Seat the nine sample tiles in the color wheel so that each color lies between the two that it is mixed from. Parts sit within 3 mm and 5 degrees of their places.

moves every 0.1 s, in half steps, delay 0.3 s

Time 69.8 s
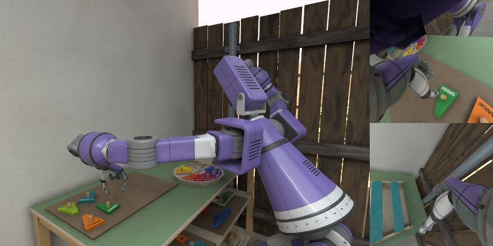C509 R587510606500600500478500597096t515488623i521606624m504606625r487607622e640517565 L427598446501600500417501444038t515480624i523427625m506426625r490460566e469547406

hold
L499502499
hold
L500500500
hold
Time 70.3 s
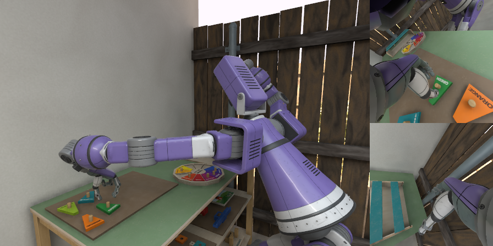C509 R587511606500600500478500597096t515488623i521606624m504606625r487607622e640517565 L422602443499600499418499443038t515480624i523427625m506426625r490460566e467547410

L500504500t500497500i500502500m500503500
L501518501501500499500t500495500i500504500m500505500
L501532501m500505500
L499534501t500496500i500504500m500505500
L499528501t500496500i500504500m500505500
L500518500t500496500m500505500
L500510500t500496500i500504500m500505500
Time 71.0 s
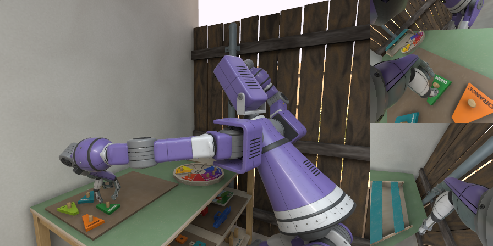C509 R587511606500600500478500597096t515488623i521606624m504606625r487607622e640517565 L422606443500600500418500443031t515476624i523430625m506431625r490460566e467549411

L500504500t500496500i500504500m500505500
Lt500496500m500505500
Lt500496500i500504500m500505500
Lt500496500i500504500m500505500
Lt500496500m500505500
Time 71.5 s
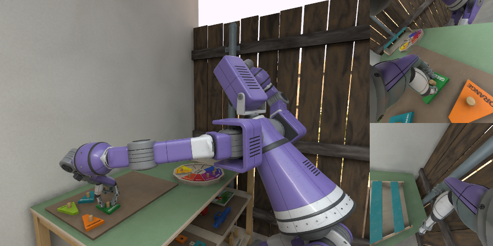C509 R587511606500600500478500597096t515488623i521606624m504606625r487607622e640517565 L422610443500600500418500443019t515471624i523436625m506438625r490460566e467551412

Lt500496500i500504500m500506500
Lt500501500i500504500m500500499
Li500504500
hold
Lt500494499i500499500m500504500r500500499
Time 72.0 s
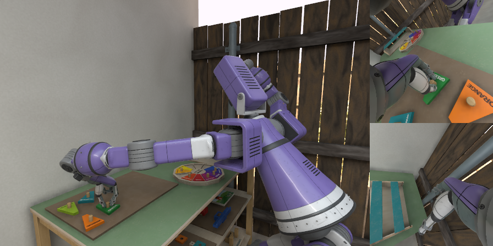C509 R587511606500600500478500597096t515488623i521606624m504606625r487607622e640517565 L422610443500600500418500443008t515466625i523442625m506445627r490460566e467551411

Lm500504500r500500498
hold
L500498500t500496499i500501500
L500486500i500502499r500499499
L503470503
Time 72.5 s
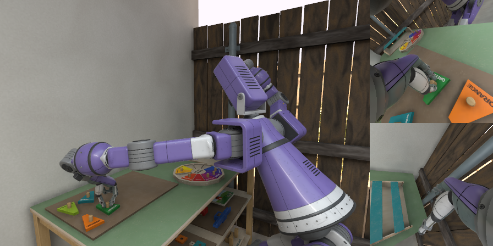C509 R587511606500600500478500597096t515488623i521606624m504606625r487607622e640517565 L422610443500600500418500443008t515466625i524442625m506445626r490460565e467551411

L508452512499496499500
L518440527499488499500
L539446553500476497500
Re500500500 L558460577500464497500e520484447
L567474590500458497500
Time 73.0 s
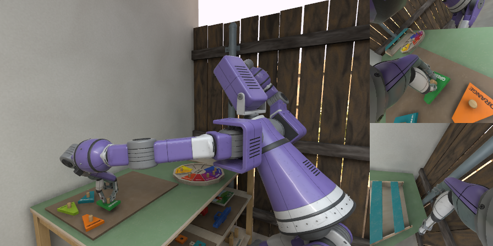C509 R587511606500600500478500597096t515488623i521606624m504606625r487607622e640517565 L423604444500600500418500442007t515465625i524442625m506446626r490459563e467549410

L573486598502456496500
L573496598502456496500
L572500596502456496500
L574500595502456496500
L574500592503456497500
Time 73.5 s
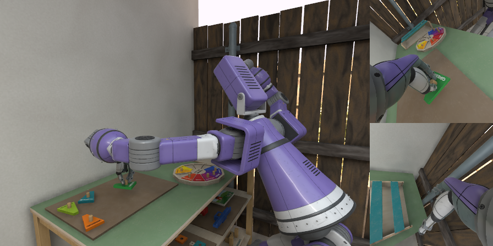C509 R587511606500600500478500597096t515488623i521606624m504606625r487607622e640517565 L438595465502600499440500420007t515465625i524442625m506446626r490459563e472546398

L575500594503456497500e492492512
L575500594503456497500e485488529
L576502595503458497500e479484543
L578502594504458496500e478484557
L577500593503456497500e474478574
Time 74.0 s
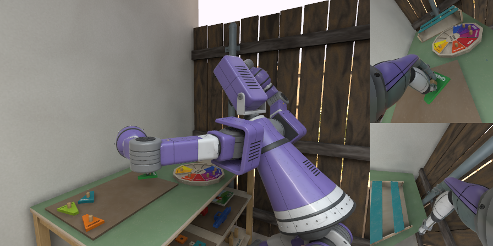C509 R587510606500600500478500597096t515488623i521606624m504606625r487607622e640517565 L458594490505600500478501402007t515465625i524442625m506446626r490459563e472545398

L577502593503456497500
L578500594504456499500
L579500593504456499500
L579500593504456499500
L580502590504458499500e512486650
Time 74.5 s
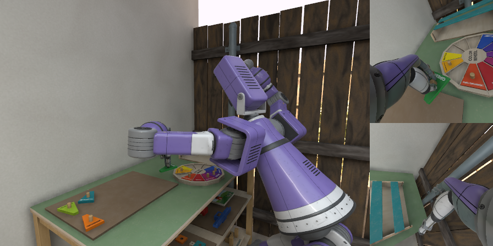C509 R587510606500600500478500597096t515488623i521606624m504606625r487607622e640517565 L481594518506600505522503402007t515465625i524442625m506446626r490459563e465539422

L582502590504456499500
L580502590503456500500
L581508589503456500500e563502653
L580514584503458500500e575510639
L563522565503468500500e566518602
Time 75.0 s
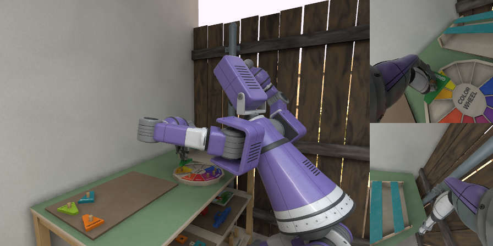C509 R587511606500600500478500597096t515488623i521606624m504606625r487607622e640517565 L503594542505599510559505419007t515465625i524442625m506446626r490459563e470538462

L547530547503478500500e555518571
Re497502503 L521532524503488500500e530518537
L507526507
L500518500
L500506500500500500500
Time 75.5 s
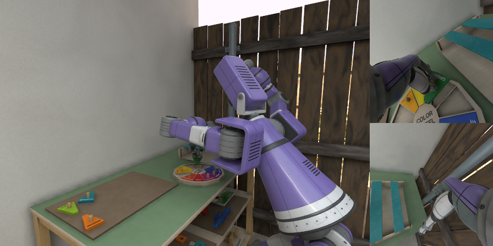C509 R587510606500600500478500597096t515488623i521606624m504606625r487607622e640517565 L519600560501599513580507440007t515465625i524442625m506446626r490459563e486541487

hold
hold
hold
L499508499497500505500
L500514497495500510500
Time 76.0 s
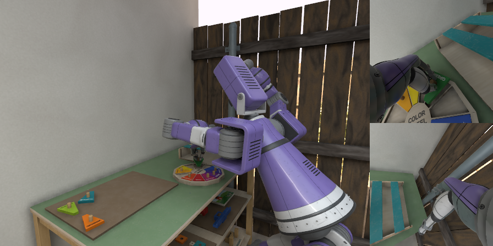C509 R587511606500600500478500597096t515488623i521606624m504606625r487607622e640517565 L519603560501599513581507441007t515465625i524442625m506446626r490459563e486543487

L500516497497500508500
L500516497
L500512494
L501506492
L499502493499500499500
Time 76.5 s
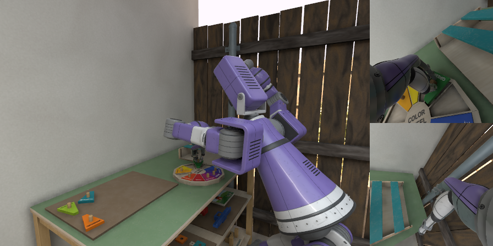C509 R587511606500600500478500597096t515488623i521606624m504606625r487607622e640517565 L519606560496599511580509441007t515465625i524442625m506446626r490459563e488544489

L499502496496500498500
L500506500490500501500
L501510504486500502500
L501510507484500500500
L501508504487500501500
